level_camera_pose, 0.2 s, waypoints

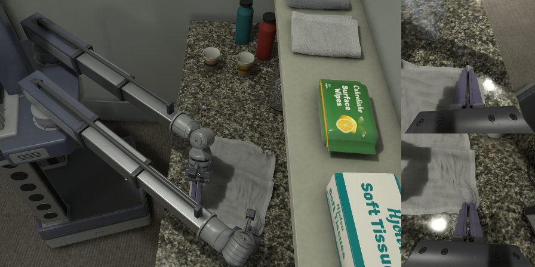R 144 1130 465, 27 79 55, 90 0 -44, 4. L -34 1130 543, -11 79 -60, -98 0 18, 4. Camera 1174, -1 80 60, 100 1 0
R536783366527579555590500456004 L492783386489579440402500518004

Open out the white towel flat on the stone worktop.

R536783364527580553589500455005 L491784383489581442402500518004
